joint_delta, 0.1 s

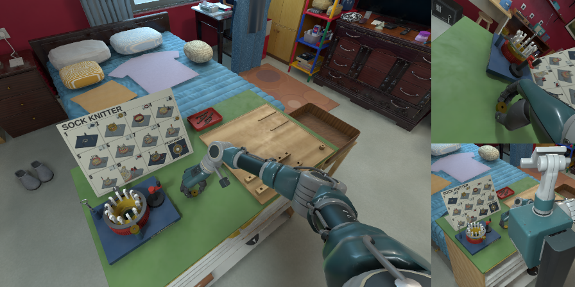R joints 43 31 -61 63 91 -58 -75, 548 -99 16, 1 0 -100, 8 100 0, 19, tips 15 31 124, 23 65 125, 6 64 125, -10 40 61, -21 40 54. Torso joints 805. Base. Head -20 47. Camera 129 -31 745, 64 -23 -73, -34 -94 0

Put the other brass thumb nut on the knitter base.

R506514501529496492523485t502515495i499491497m500493497r500501498l501500500 B500500500
